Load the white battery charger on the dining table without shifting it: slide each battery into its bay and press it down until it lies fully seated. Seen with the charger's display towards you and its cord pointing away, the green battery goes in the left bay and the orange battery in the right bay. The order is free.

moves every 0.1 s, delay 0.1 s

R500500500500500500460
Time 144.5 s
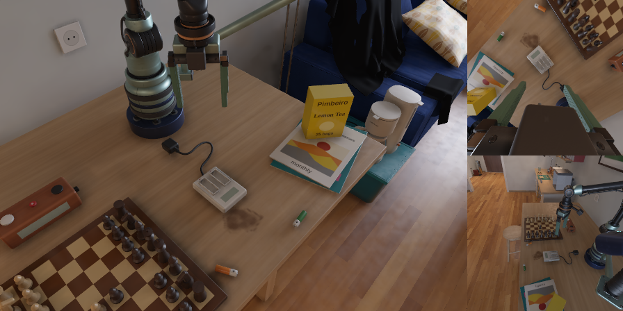C547 R484609386500600500400500496080

R504503498500500500460
R511507495500499500460
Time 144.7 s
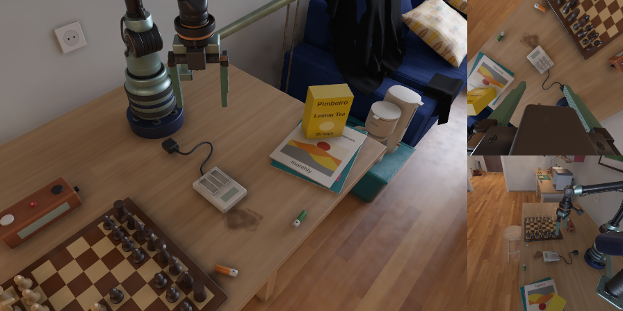C547 R485610386500600500400500496074

R521514489500501500460
R530520484500505500482
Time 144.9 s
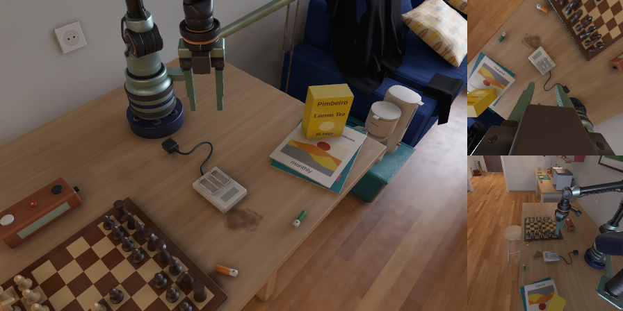C547 R491614383500600500400500498026

R537525481500509500500
R540527480500512500500
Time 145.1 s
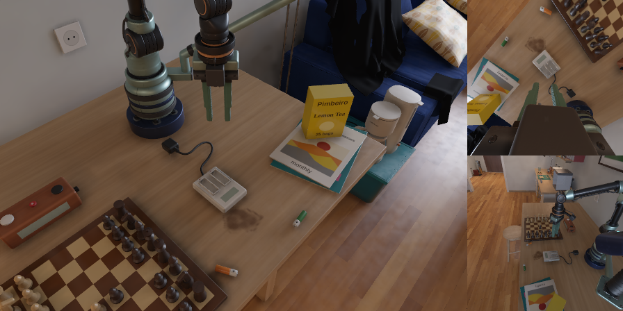C547 R499619379500600500400500505026

R542528479499513499500
R542527479499514499500
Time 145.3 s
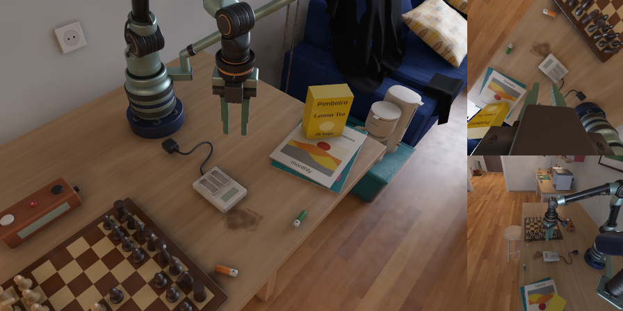C547 R506624375500600500401500512026

R542528479499514500500
R541528479499514499500
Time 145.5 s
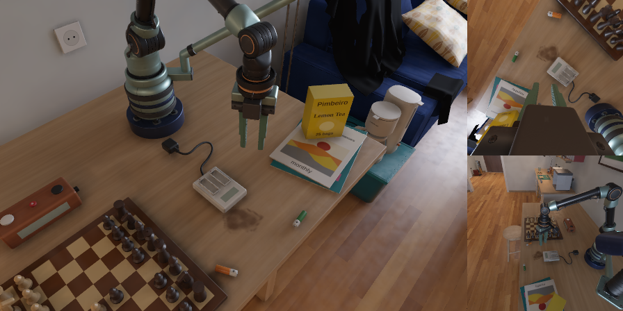C547 R517632370500600500403500525026

R541529478499515499500
R541530479499516500500
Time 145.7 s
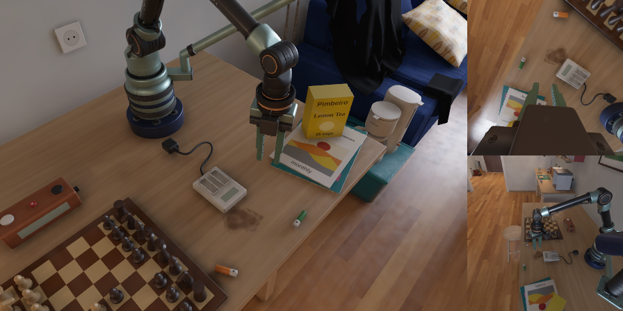C547 R526638366500600500407500536026

R537533481500516500500
R533538483499516499500
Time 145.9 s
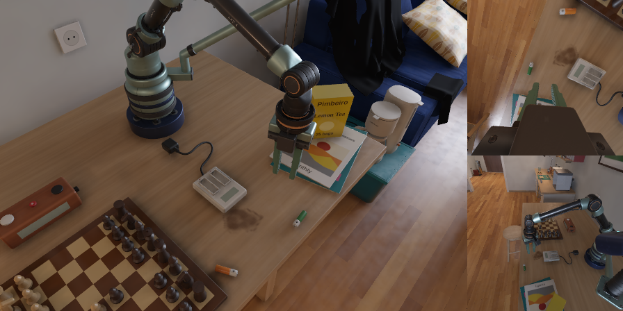C547 R532643363499600501410499544026

R527543486499515499500
R519545490499513499500
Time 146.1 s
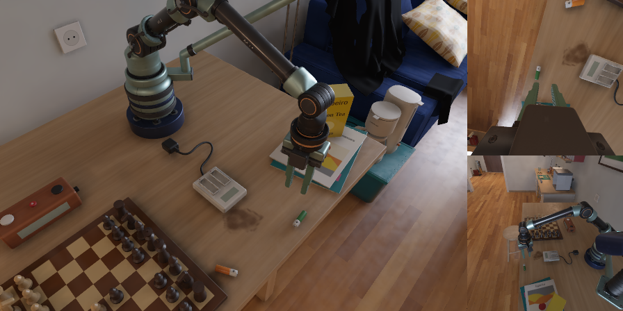C547 R539655359500600500417499556026

R511539494499508499500
R505529497
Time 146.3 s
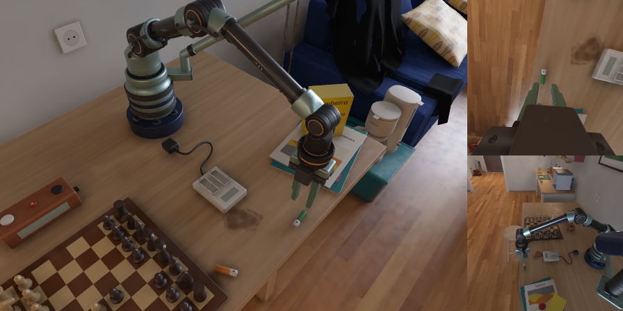C547 R541663359500600500420500560026

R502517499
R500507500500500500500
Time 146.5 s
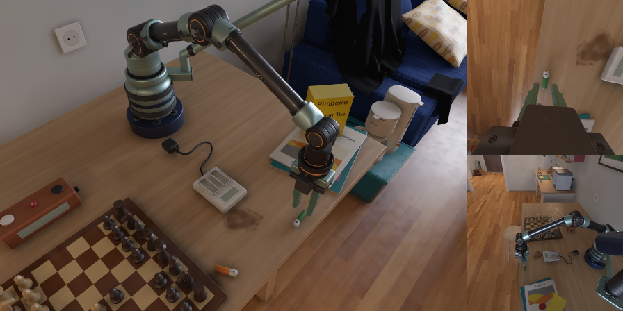C547 R541666358500600500420500560026

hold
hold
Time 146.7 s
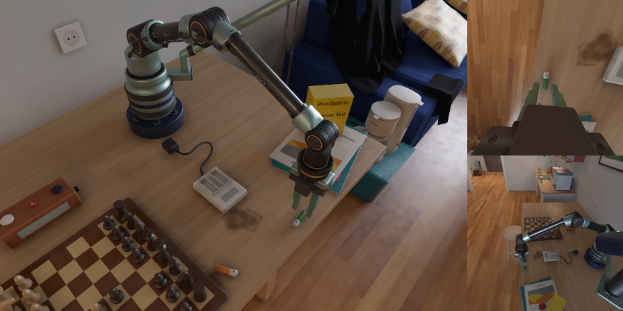C547 R541666359500600500420500560026

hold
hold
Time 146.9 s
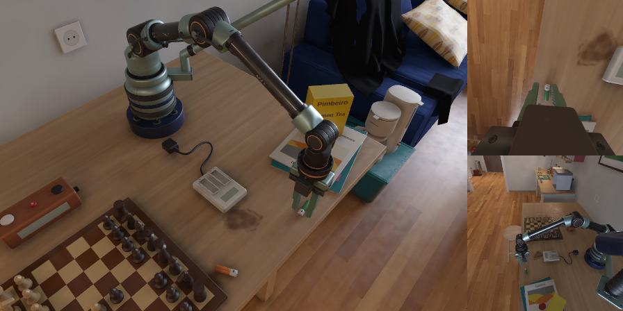C547 R541666358500600500420500560026

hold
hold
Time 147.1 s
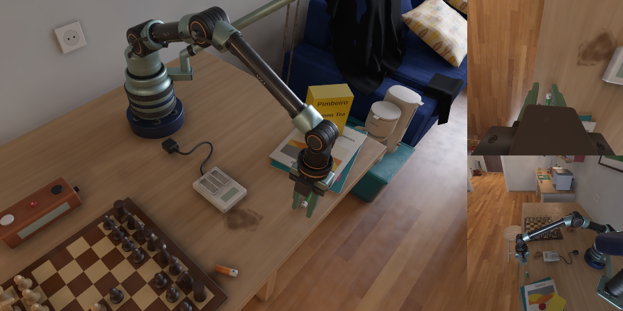C547 R541666358500600500420500560026

hold
R503500505
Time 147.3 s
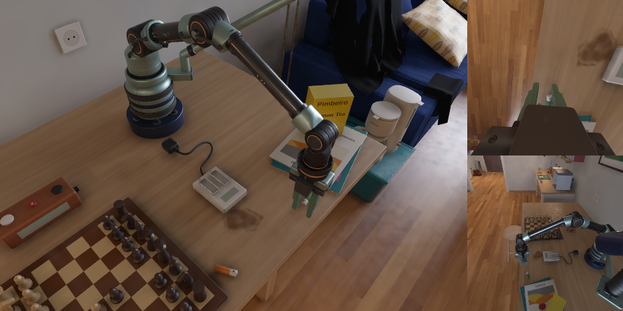C547 R541666358500600500420500560026

R506500512
R510499520500499500500
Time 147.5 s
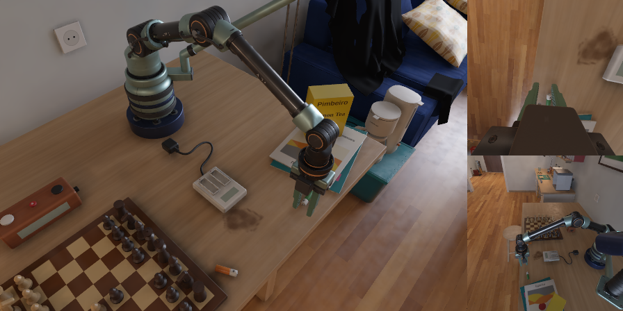C547 R542666361500600500420500560026

R513499525
R512500523500499500500
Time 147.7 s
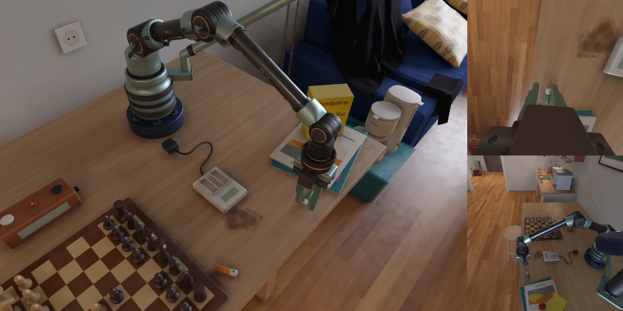C547 R545666366500600500419500559026

R508500516500499500500
R504499508
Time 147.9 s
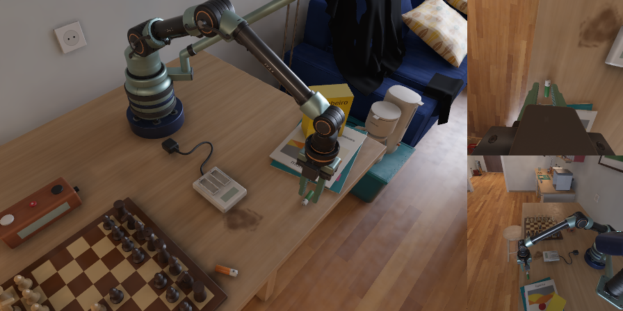C547 R547666371500600500419500558026

R501500503
hold
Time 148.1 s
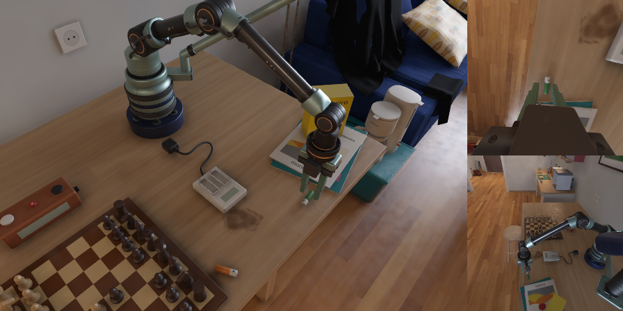C547 R547666371500600500419500558026

hold
hold
R501505504500499500500
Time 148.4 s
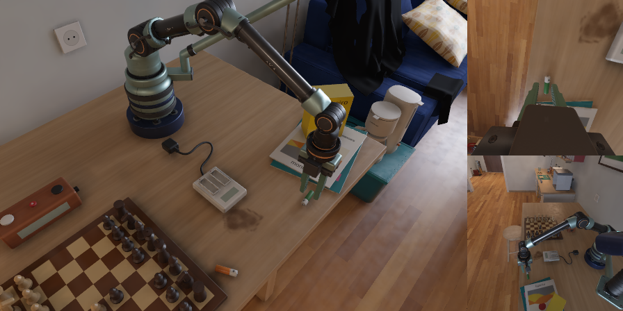C547 R547666371500600500419500558026

R502511509
R502516510
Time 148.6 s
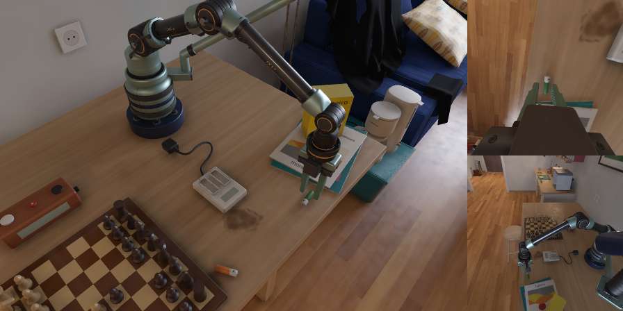C547 R548669373500600500418500558026

R501519507
R501518503
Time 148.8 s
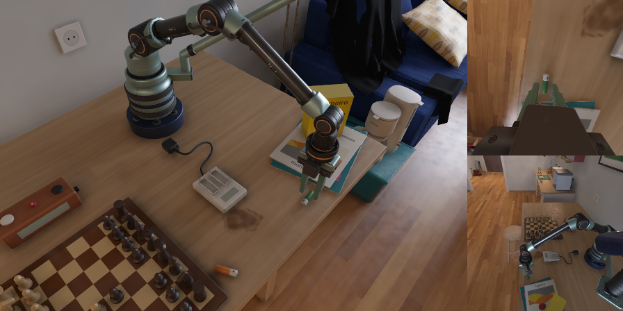C547 R548673375500600500418500558026

R500514501
R501507500
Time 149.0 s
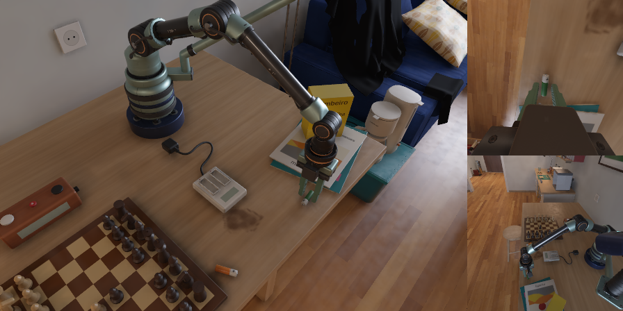C547 R548675375500600500418500558026

hold
R500500500
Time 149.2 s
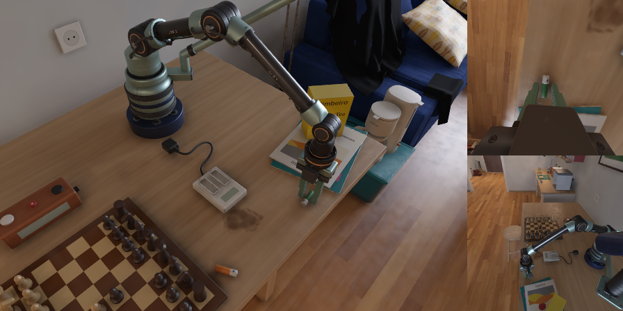C547 R548676375500600500418500558026

R500500500500500500474
hold
hold
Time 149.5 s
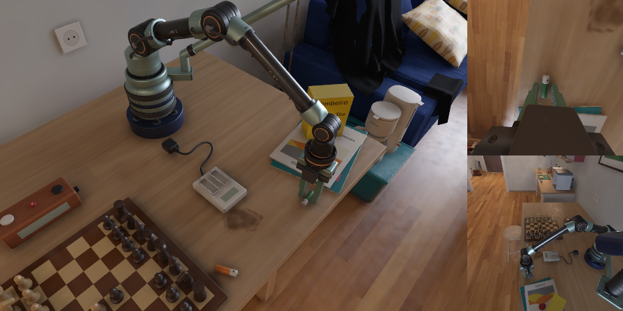C547 R548676375500600500418500558020

hold
hold
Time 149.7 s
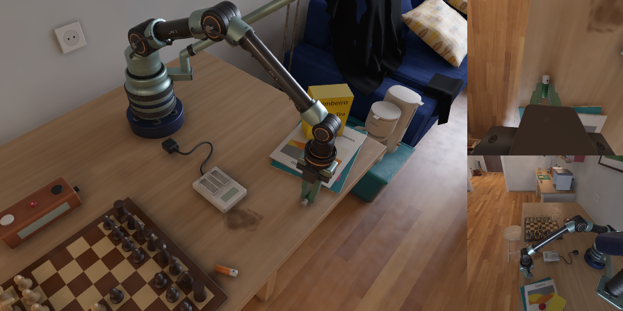C547 R548676375500600500418500558012

hold
R499491500
R498480500500501500500
R493468500500506500500
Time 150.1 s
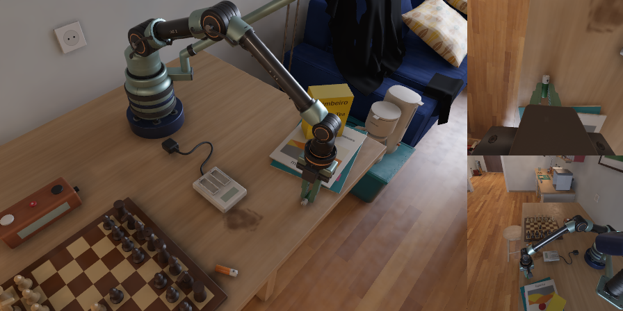C547 R548672375500600500419501558012

R485462502500513500500
R469472504500524501500
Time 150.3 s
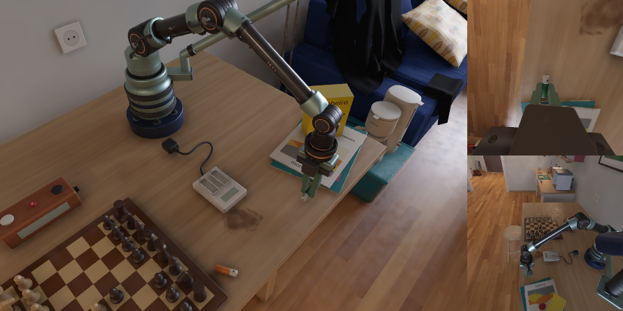C547 R546666375501600499422501562012

R453487505501535501500
R446498506501540501500
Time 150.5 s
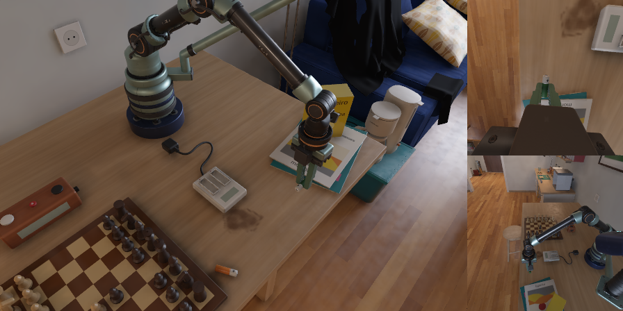C547 R538661376500600500437501577012

R444500506500542501500
R445500506500543501500
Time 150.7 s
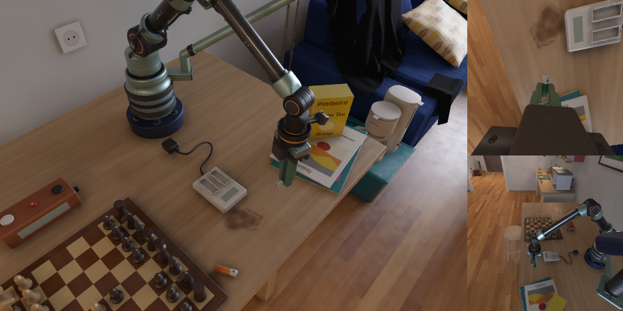C547 R526661377500600500463500593012

R445500506500543501500
R445501506500544501500
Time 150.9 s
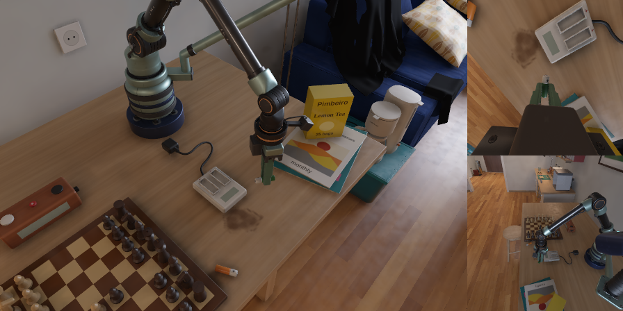C547 R514660378500600500495500600012

R446501506500545501500
R448504506501543501500
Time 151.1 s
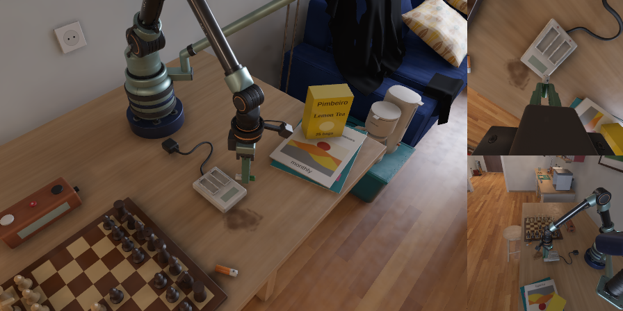C547 R499661379500600500535500594012

R453508505501538501500
R469513503500525500500
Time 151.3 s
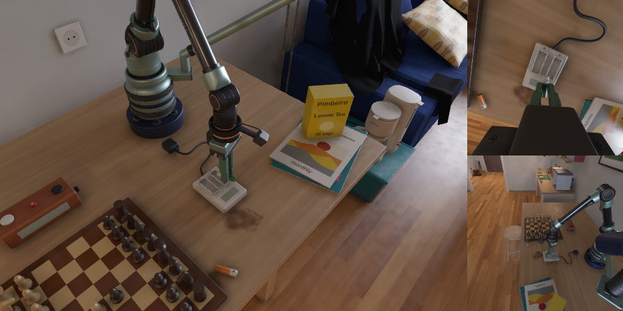C547 R489662380500600500561500580012

R485516502500512500500
R496511501
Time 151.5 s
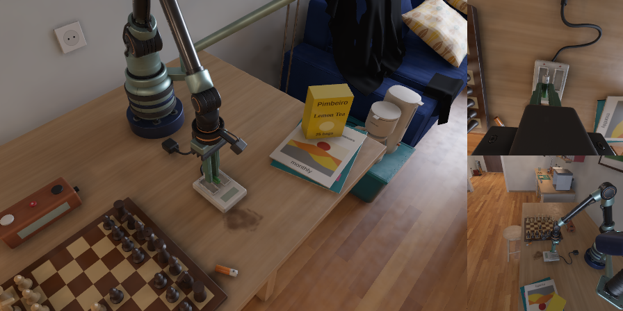C547 R485665380500600500568500573012

R499505500
hold
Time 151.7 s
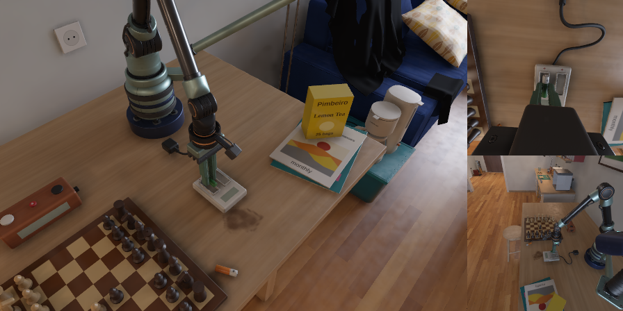C547 R485667381500600500569500573012

hold
hold
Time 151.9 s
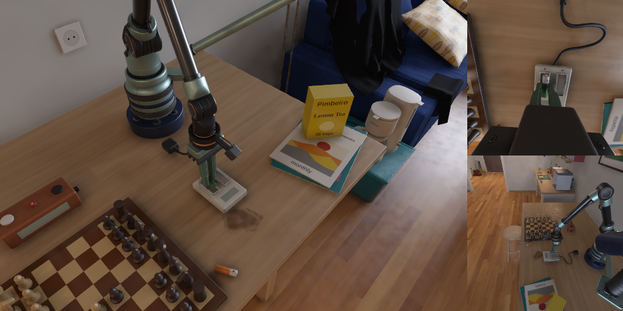C547 R485667380500600500569500573012

R500502498
R499505497
R499505497
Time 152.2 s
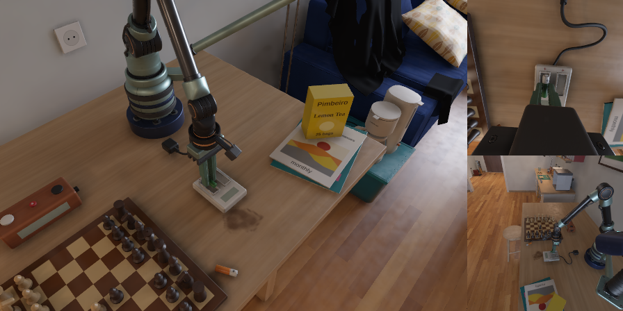C547 R484667380500600500569500573012

R500503499
R500503500
